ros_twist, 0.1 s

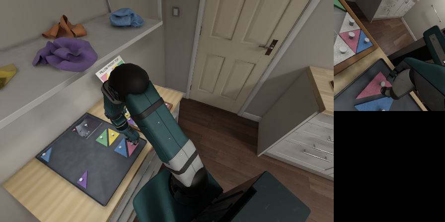R 429 93 53, 12 26 -96, -82 -52 -24, 11, tips 15 28 124, 15 65 125, 6 43 74. Base. Camera 4 129 769, 54 -37 -76, -56 -83 0

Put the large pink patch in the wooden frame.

twist: {linear: {x: -0.005, y: 0.003, z: -0.051}, angular: {x: 0.00, y: 0.00, z: 0.00}}
gripper: {position: 0.011}
thumb: {thumb_x: 0.000, thumb_y: 0.000, thumb_z: 0.000}
index: {index_x: 0.000, index_y: 0.000, index_z: 0.000}
middle: {middle_x: 0.000, middle_y: 0.000, middle_z: 0.000}
cmd_vel: {linear: {x: 0.000, y: 0.000}, angular: {z: 0.00}}
